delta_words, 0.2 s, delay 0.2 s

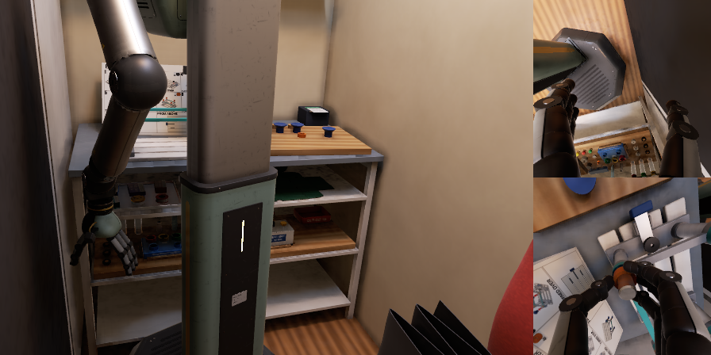R -240 339 1669, 0 100 -8, -1 -8 -100, 28, tips 0 -19 145, 23 11 144, 0 26 147, -23 10 144. L -380 630 984, -2 100 -2, -100 -2 5, 126, tips 0 76 145, 23 -74 147, 0 -74 147, -23 -74 147. Base. Camera 1301, 2 35 94, 100 -6 0

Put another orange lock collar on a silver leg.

R down 2 tipaway 0 close 14t500501499i500500500m500498500r500501500 L right 0 B500500500
